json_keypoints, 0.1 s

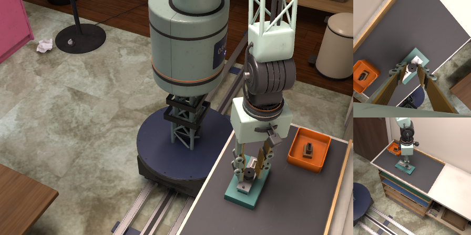R 424 -514 94, 0 0 -100, -81 -59 0, 41. Base. Camera 546 -1182 976, -31 62 -72, 90 44 -1
{"arm": {"points": [423.5, -513.9, 214.0, 448.2, -495.9, 94.1, 399.1, -531.4, 94.0]}, "base": [0.0, 0.0, 0.000]}

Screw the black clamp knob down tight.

{"arm": {"points": [423.6, -513.8, 214.1, 440.8, -488.7, 94.1, 406.4, -538.6, 94.0]}, "base": [0.0, 0.1, 0.000]}
